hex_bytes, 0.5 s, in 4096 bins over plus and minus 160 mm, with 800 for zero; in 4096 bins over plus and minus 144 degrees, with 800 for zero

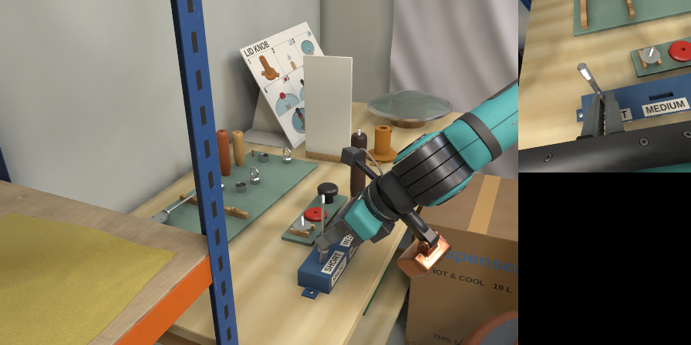R 81 471 697, -62 71 34, 49 0 87, 4. Camera 545, -3 44 90, 100 6 0

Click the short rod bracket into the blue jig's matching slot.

83B7F56FC7FF802804B9F
